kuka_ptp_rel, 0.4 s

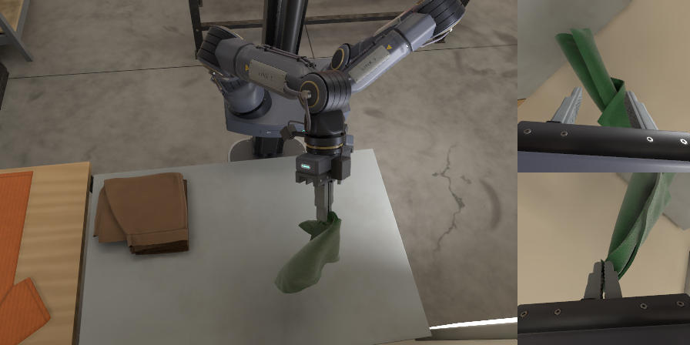R joints -19 38 31 44 -61 75 -8, 653 -65 1387, 72 0 -70, -46 76 -46, 3. L joints -5 22 38 127 -113 50 72, 479 34 1153, 86 -13 -50, 42 72 56, 59. Torso joints 591. Base. Camera 856 -237 1998, -44 9 -89, 11 99 4

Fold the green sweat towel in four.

R: PTP_REL {A1 -1.92, A2 -0.57, A3 -1.08, A4 -0.85, A5 0.79, A6 2.03, A7 10.14}
R: GRIP(0.8)
L: PTP_REL {A1 -0.02, A2 -1.41, A3 2.40, A4 0.59, A5 -0.40, A6 0.03, A7 10.68}
